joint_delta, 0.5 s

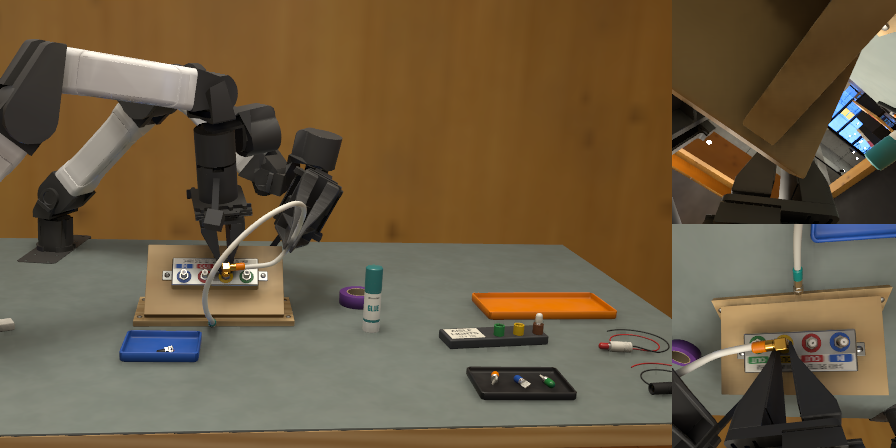R joints 38 40 58 73 81 -68, 433 -26 904, 3 21 -98, -96 -28 -9, 12. L joints 18 45 84 -28 19 15, 525 -23 939, 1 -100 -6, 90 4 -44, 6. Camera 637 -1193 1255, -4 97 -23, 100 5 5

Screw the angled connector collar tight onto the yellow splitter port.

R492544426550486529510 L500500500500500500498
